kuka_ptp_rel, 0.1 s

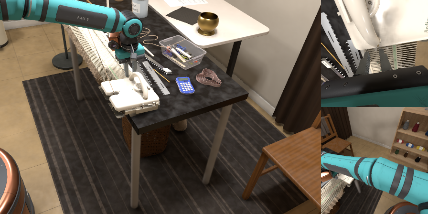R joints -47 20 90 0 67 -88, 598 577 807, 2 3 -100, -71 -70 -4, 24. Camera 974 -408 1537, -17 74 -65, 95 29 7

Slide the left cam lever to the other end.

PTP_REL {A1 0.01, A2 0.14, A3 -0.05, A4 0.00, A5 -0.09, A6 -0.01}
